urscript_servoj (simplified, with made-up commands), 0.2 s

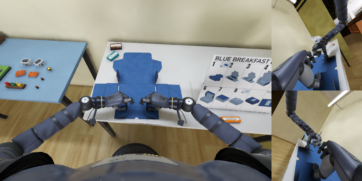R joints 4 42 -37 105 116 -38 -79, 376 -53 48, 6 65 -75, 29 71 64, 23, tips 16 20 107, 17 72 107, 6 43 74, -10 40 66, -21 39 60. L joints 13 42 -48 103 120 -37 -82, 379 28 49, 2 -66 -75, -23 73 -65, 23, tips 16 -20 107, 17 -72 108, 6 -43 74, -10 -40 66, -22 -39 60. Torso joints 719. Base. Head -1 58. Camera 119 -1 636, 53 -1 -85, -2 -100 0
right: servoj([0.0645, 0.7366, -0.6525, 1.8367, 2.0241, -0.6698, -1.3820])
right: rq_move(194)
right: set_thumb([0.016, 0.020, 0.107])
right: set_index([0.017, 0.072, 0.107])
right: set_middle([0.006, 0.043, 0.074])
right: set_ring([-0.010, 0.040, 0.066])
right: set_little([-0.021, 0.039, 0.060])
left: servoj([0.2206, 0.7372, -0.8308, 1.7923, 2.1021, -0.6400, -1.4256])
left: rq_move(195)
left: set_thumb([0.016, -0.020, 0.107])
left: set_index([0.017, -0.072, 0.108])
left: set_middle([0.006, -0.043, 0.074])
left: set_ring([-0.010, -0.040, 0.066])
left: set_little([-0.022, -0.039, 0.060])
set_torso([0.719])
set_base([0.000, 0.000, 0.0000])
set_head([-0.0207, 1.0170])

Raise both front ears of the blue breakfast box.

right: servoj([0.2137, 0.8626, -0.7393, 1.9383, 1.9176, -0.6199, -1.1457])
right: rq_move(191)
right: set_thumb([0.016, 0.019, 0.107])
right: set_index([0.017, 0.073, 0.107])
right: set_little([-0.021, 0.039, 0.059])
left: servoj([0.3902, 0.8470, -0.9311, 1.8931, 1.9839, -0.5922, -1.1742])
left: rq_move(192)
left: set_index([0.016, -0.072, 0.108])
left: set_little([-0.021, -0.039, 0.060])
set_base([0.000, 0.000, -0.0002])
